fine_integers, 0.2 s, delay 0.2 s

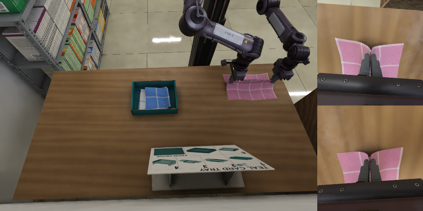R 388 -25 57, 0 0 -100, -99 16 0, 3. L 423 211 55, 0 0 -100, 99 -15 0, 3. Base. Camera 906 -510 871, -47 5 -88, 15 99 -2
38770,-2523,5736,-20370,23867,-23,284,42276,21071,5548,-23841,-20414,47,270,0,0,0

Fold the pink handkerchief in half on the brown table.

38760,-2621,9243,-20385,23899,-17,467,42276,20985,9101,-23834,-20392,76,416,-2,-6,1
